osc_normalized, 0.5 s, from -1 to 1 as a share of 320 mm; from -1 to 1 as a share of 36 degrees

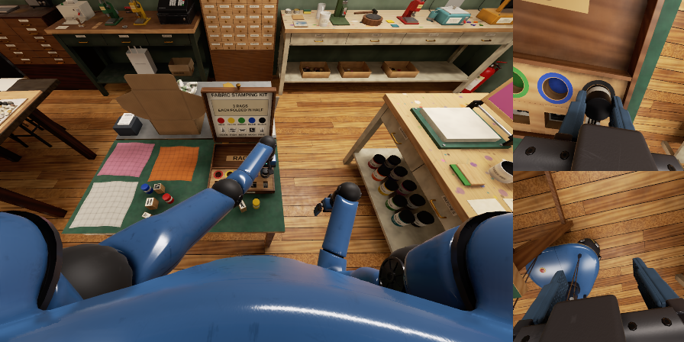R 360 -330 872, 0 0 -100, 0 -100 0, 94. L 596 -48 860, 0 0 -100, 0 -100 0, 35. Base. Head 0 58. Camera 98 0 1657, 53 0 -85, 0 -100 0

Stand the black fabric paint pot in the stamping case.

[0.000, 0.000, 0.000, 0.000, 0.000, 0.000, -1.00, -0.002, 0.000, -0.002, -0.001, -0.003, 0.000, -0.03, 0.000, 0.000, 0.000, 0.000, 0.000]
